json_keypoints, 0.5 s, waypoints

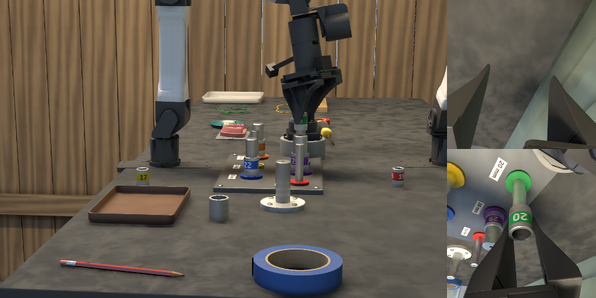R 101 -13 106, 19 15 -97, -64 77 0, 26. L 397 296 112, -1 -1 -100, -3 100 -1, 75. Camera 1617 -162 349, -98 -1 -20, -1 100 0
{"right": {"points": [77.7, -31.4, 222.5, 115.2, -30.6, 106.2, 85.9, 4.9, 106.1]}, "left": {"points": [398.3, 296.8, 231.8, 395.7, 343.3, 111.5, 398.6, 248.3, 112.2]}}

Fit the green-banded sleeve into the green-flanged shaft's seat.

{"right": {"points": [77.7, -31.1, 206.0, 112.1, -26.7, 89.7, 89.1, 1.1, 89.6]}, "left": {"points": [398.3, 296.7, 231.8, 395.6, 343.2, 111.4, 398.5, 248.3, 112.2]}}
